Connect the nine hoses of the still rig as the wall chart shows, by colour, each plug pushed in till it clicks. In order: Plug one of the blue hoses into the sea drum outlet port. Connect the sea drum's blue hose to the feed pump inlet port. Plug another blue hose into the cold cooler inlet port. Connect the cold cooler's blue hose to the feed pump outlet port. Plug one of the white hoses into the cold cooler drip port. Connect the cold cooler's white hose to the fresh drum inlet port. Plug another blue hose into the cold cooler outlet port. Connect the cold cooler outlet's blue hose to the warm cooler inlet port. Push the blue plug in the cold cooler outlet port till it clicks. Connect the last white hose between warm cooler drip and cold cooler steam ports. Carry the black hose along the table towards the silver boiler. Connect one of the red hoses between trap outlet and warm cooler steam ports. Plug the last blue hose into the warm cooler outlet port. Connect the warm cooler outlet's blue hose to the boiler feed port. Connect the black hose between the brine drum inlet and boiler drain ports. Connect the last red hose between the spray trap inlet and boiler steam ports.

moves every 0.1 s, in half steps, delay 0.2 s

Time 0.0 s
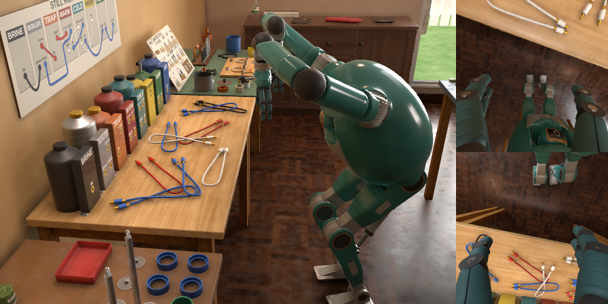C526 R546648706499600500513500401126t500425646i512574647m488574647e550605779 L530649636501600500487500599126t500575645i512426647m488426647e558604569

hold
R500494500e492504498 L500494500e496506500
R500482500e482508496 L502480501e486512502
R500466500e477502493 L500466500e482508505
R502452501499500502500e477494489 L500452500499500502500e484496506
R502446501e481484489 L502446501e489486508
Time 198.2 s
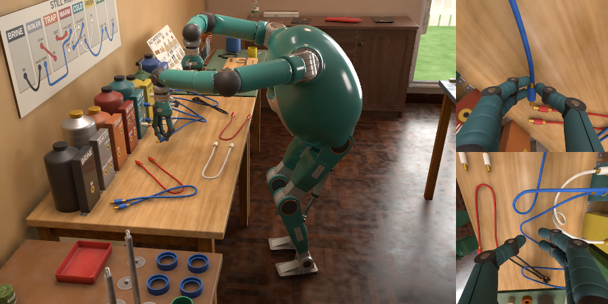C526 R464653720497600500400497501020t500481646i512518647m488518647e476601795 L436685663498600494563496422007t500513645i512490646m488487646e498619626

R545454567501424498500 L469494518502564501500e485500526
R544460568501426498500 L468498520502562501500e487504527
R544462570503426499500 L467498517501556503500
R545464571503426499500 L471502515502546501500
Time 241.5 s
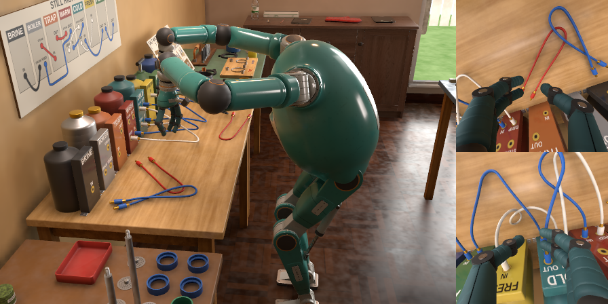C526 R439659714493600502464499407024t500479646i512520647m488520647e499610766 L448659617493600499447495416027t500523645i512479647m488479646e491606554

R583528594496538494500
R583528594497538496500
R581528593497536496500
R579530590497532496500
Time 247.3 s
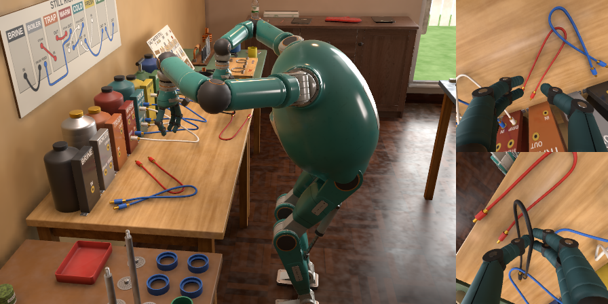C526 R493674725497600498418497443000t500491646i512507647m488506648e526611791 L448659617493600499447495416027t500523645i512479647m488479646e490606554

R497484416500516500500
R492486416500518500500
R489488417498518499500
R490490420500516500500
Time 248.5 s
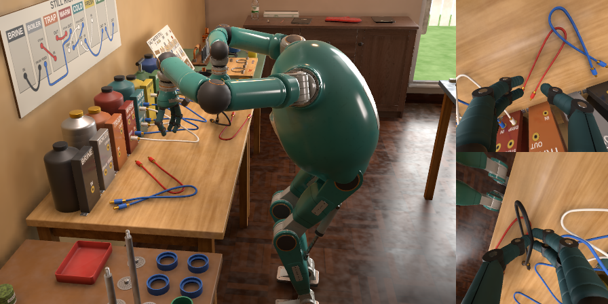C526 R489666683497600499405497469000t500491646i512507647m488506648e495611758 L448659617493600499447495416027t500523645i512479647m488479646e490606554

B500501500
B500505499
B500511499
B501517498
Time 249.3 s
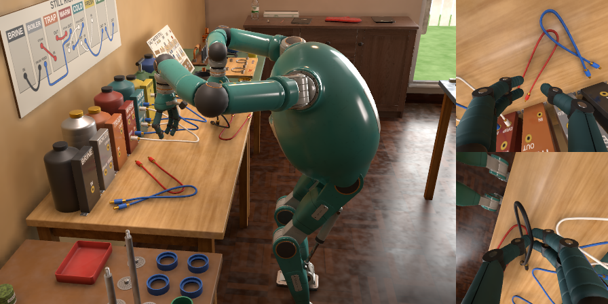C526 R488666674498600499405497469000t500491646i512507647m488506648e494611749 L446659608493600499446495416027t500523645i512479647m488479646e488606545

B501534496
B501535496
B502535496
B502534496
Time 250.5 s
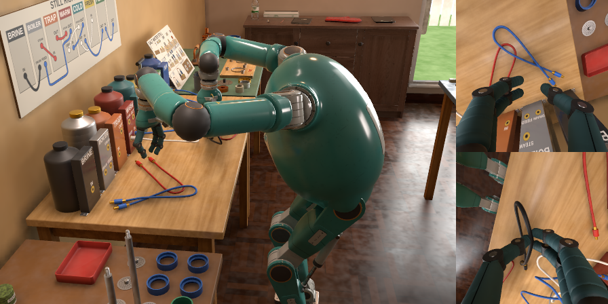C526 R481666640498600499404498472000t500491646i512507647m488506648e490611715 L437659575493600499443495418027t500523645i512479647m488479646e477606511

hold
hold
hold
hold
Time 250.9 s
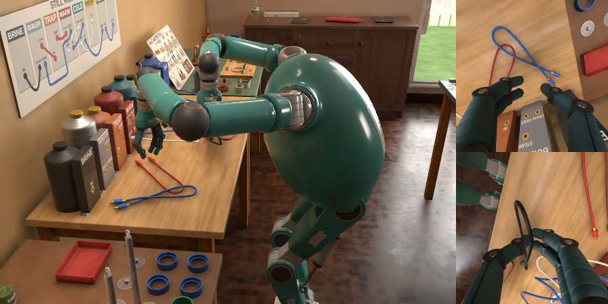C526 R482666640498600499404497472000t500491646i512507647m488506648e490611715 L438659576493600499443495418027t500523645i512479647m488479646e477606511

hold
hold
hold
hold
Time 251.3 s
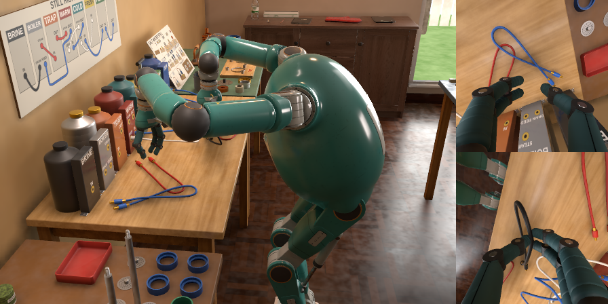C526 R482666640498600499404497472000t500491646i512507647m488506648e490611715 L438659575493600499443495418027t500523645i512479647m488479646e477606511

hold
hold
hold
R504504487500504500500
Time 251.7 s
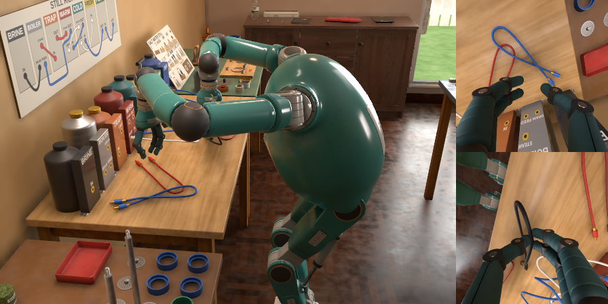C526 R482666640498600499404497472000t500491646i512507647m488506648e490611715 L438659575493600499443495418027t500523645i512479647m488479646e477606511

R510510471500508500500
R514518453500512500500
R518524440500516500500
R520526436500518500500
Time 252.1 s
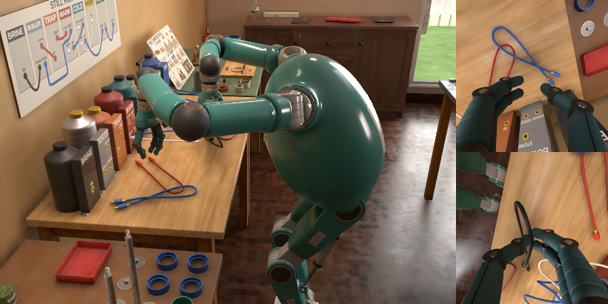C526 R483669634498600499403497478000t500491646i512507647m488506648e487612709 L438659575493600499443495418027t500523645i512479647m488479646e477606511

R517528437500518500500
R516534439500514500500
R513540442500512500500
R508548446500508500500
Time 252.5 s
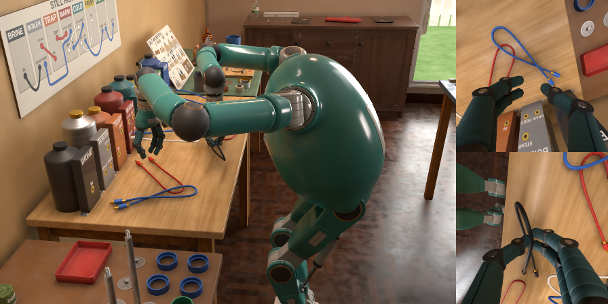C526 R487675620497600500400497490000t500491646i512507647m488506648e481616695 L438659575493600499443495418027t500523645i512479647m488479646e477606511

R500554453
R487560467498496499500
R473558478498488499500
R464546487499480502500
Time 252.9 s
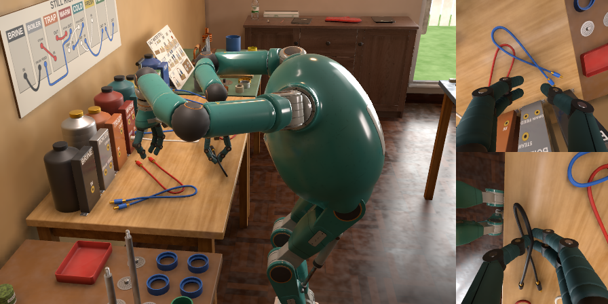C526 R488685611498600500400498494000t500491646i512507647m488506648e480621685 L438659575493600499443495418027t500523645i512479647m488479646e477606511

R462532497499474502500
R470518501499478502500e500500504
R481508502499484502500
R491500500500490500500
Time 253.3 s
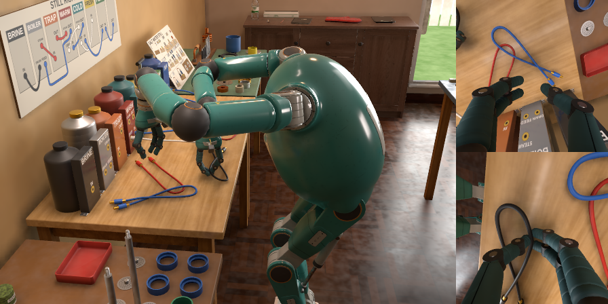C526 R480695609498600499403497477000t500491646i512507647m488505647e480627683 L438659575493600499443495418027t500523645i512479647m488479646e477606511

R496500500
hold
hold
hold
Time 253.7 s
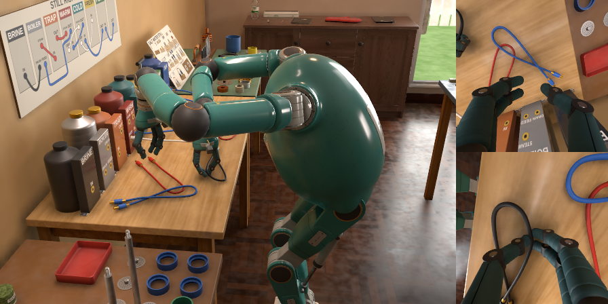C526 R478695609498600499404498472000t500491646i512507647m488505647e480627683 L438659575493600499443495418027t500523645i512479647m488479646e477606511

R504486500
R506470501500504500500
R511460501500516500500
R513460500500526500500
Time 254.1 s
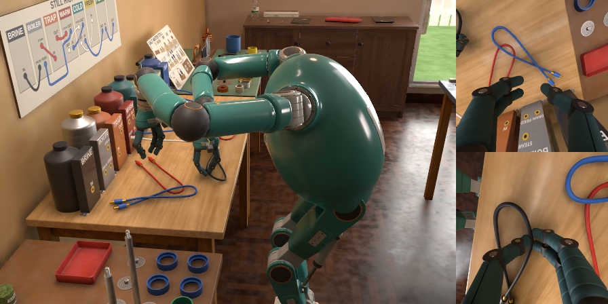C526 R479692609498600499404497474000t500491646i512507647m488505647e480625683 L438659575493600499443495418027t500523645i512479647m488479646e477606511

R509476500500540500500
R504500500500548500500
R496524500501538498500
R491540500501522498500
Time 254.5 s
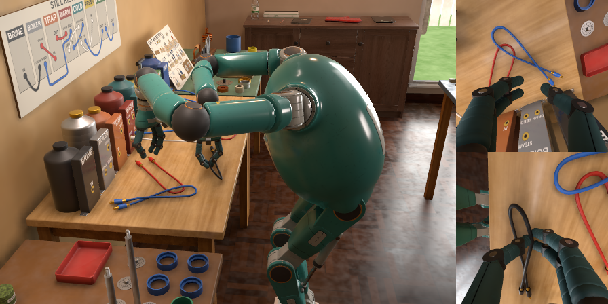C526 R481687609497600499400497502000t500491646i512507647m488505647e480623683 L438659575493600499443495418027t500523645i512479647m488479646e477606511

R491538500
R493526501
R496514500
R497508501
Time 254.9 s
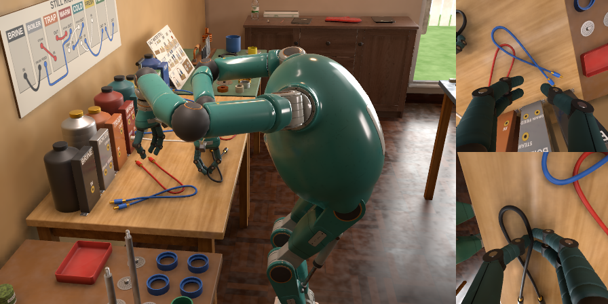C526 R479694609498600500401498511000t500491646i512507647m488505647e480628683 L438659575493600499443495418027t500523645i512479647m488479646e477606511

hold
hold
hold
R500498500t500514493i500489495m500488494
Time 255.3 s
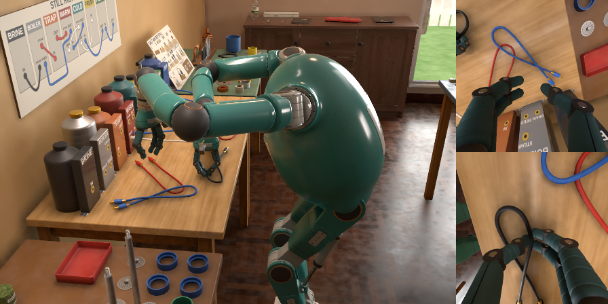C526 R479696609498600500401498511000t500491646i512507647m488505647e480628683 L438659575493600499443495418027t500523645i512479647m488479646e477606511

Rt500504496i500499497m500499497
R500496500t500491499i500510499m500511499
Rt500487500i500514500m500515500
R500498500t500486501i500515501m500516500
R500496500t500492501i500508501m500509501
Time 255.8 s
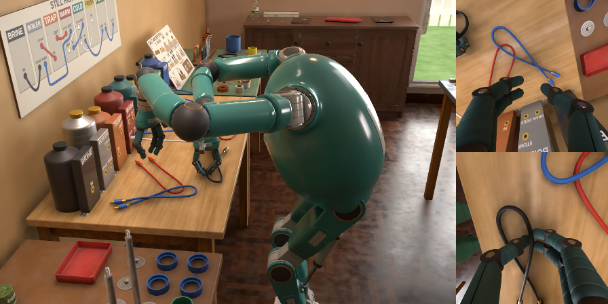C526 R479695609498600500401498511011t500485645i512513646m488513646e480628683 L438659575493600499443495418027t500523645i512479647m488479646e477606511

R496482503i500503500m500504500e498482504
R487470509
R460462527500492500500m500499500
R430456548502482501500t500501500
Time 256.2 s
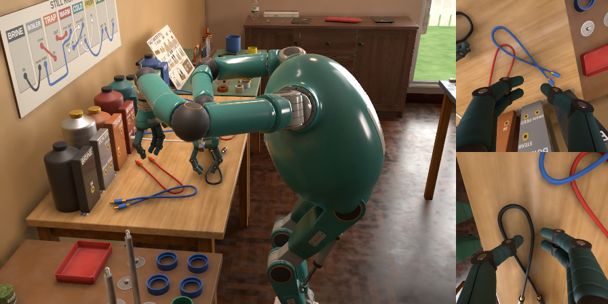C526 R478691610498600500401498511027t500477646i512521647m488522647e480625684 L438659575493600499443495418027t500523645i512479647m488479646e477606511

R409458563502470501500
R400460567501460503500
R395462569503452504500e509470536
R396466567503448504500
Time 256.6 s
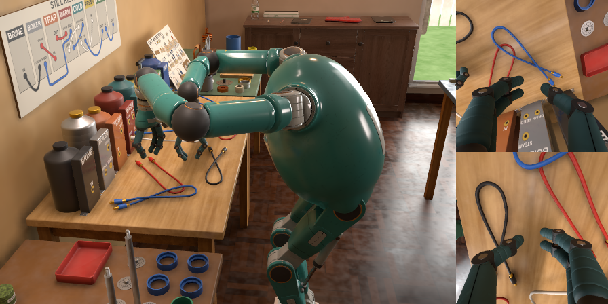C526 R459682623497600500401497490026t500478646i512521647m488521647e481619694 L438659575493600499443495418027t500523645i512479647m488479646e477606511

R397472565502452505500
R404482560502456505500
R417498546503466504500
R438514527503478504500
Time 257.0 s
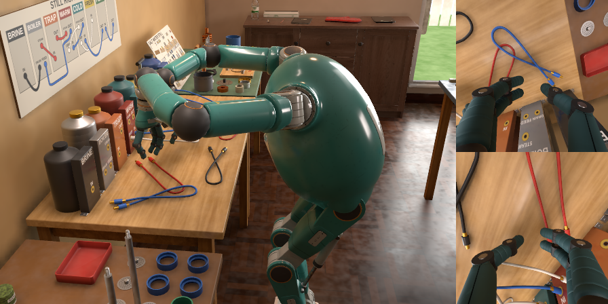C526 R436675637494600501411495455026t500478646i512521647m488521647e482616698 L438659575493600499443495418027t500523645i512479647m488479646e477606511

R458522513501486503500
R475520506501492503500
R488512503
R496504500
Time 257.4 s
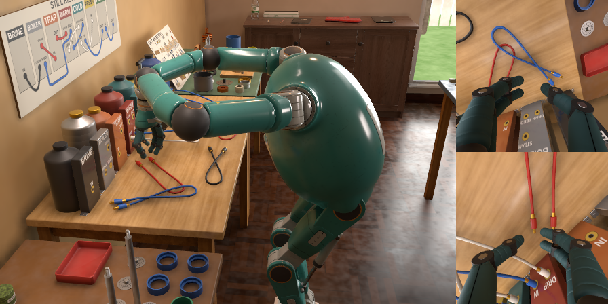C526 R426679641493600501417495444026t500478646i512521647m488521647e482619695 L438659575493600499443495418027t500523645i512479647m488479646e477606511

hold
hold
R504510493500498500500
R506522487
R509538482500498500500e496512489
